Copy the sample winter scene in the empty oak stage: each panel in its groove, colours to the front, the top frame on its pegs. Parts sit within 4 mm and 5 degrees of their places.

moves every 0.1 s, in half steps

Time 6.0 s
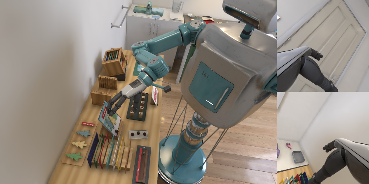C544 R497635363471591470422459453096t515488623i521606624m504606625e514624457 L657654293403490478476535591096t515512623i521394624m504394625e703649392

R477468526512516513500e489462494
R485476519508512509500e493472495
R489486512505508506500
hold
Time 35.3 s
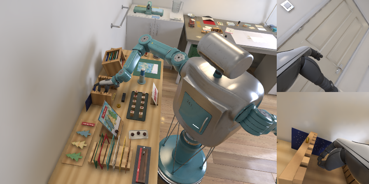C544 R454719462473591469409485538023t514541623i521552625m504607625e525651524 L657699293403490478476535591096t515512623i521394624m504394625e706677383

R501488513
R501486513
R502482511
R502478509
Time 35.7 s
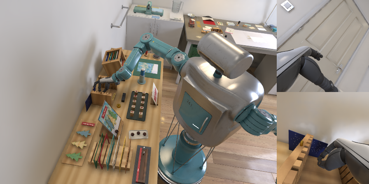C544 R454715464473591469409485538023t514541623i521552625m504607625e527649526 L657699293403490478476535591096t515512623i521394624m504394625e706677383

R501476510
R501478510
R501486507
hold
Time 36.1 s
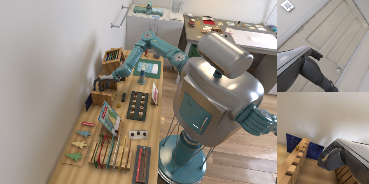C544 R455712466472591469409485538023t514541623i521552625m504607625e529646528 L657699293403490478476535591096t515512623i521394624m504394625e706677383

hold
hold
hold
hold
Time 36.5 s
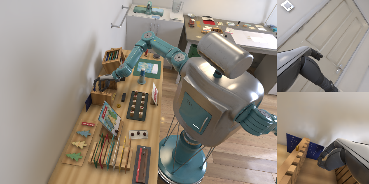C544 R455712466473591469409485538023t514541623i521552625m504607625e529646528 L657699293403490478476535591096t515512623i521394624m504394625e706677383

R497488500506498497500t501490501i500510500m500494500
R494476503510496496500m500488500
R491470505513496496500i500509500m500488500
R491470505513496496500m500488500
